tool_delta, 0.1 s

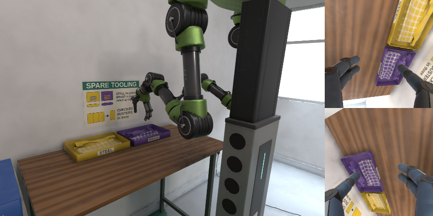R 147 262 1284, -25 96 12, 51 24 -83, 81, tips 0 -49 146, 12 48 147, -12 48 147. L -109 261 1054, -9 96 26, -74 -24 63, 80, tips 0 49 145, 12 -48 146, -12 -48 147. Base. Camera 1344, 1 21 98, 100 -4 0

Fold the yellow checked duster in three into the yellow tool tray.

done
